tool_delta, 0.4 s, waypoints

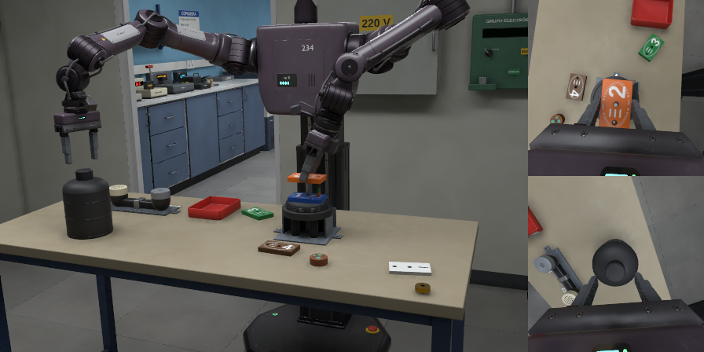R -497 290 1517, 0 100 0, -68 0 -74, 66. L 101 339 1443, -34 93 14, 38 1 92, 53. Base. Camera 501, -1 23 97, 100 3 0

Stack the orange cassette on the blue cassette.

R500500500501500500500 L495500512501500500490 B500499500
